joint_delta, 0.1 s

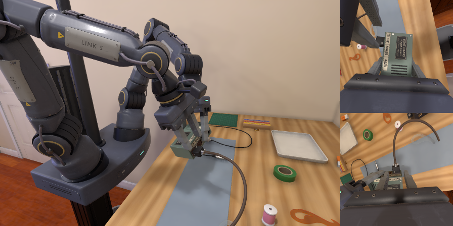R joints -25 13 -10 103 -10 49 36, 467 -123 185, 30 24 -93, -26 -91 -32, 42. L joints -26 30 9 96 -14 48 108, 451 -43 148, 16 -31 -94, -90 34 -27, 71. Torso joints 524. Base. Camera 580 -518 413, -37 86 -35, 92 38 -5

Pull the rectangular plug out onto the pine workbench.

R507532499510501459497500 L502498501501502499498490
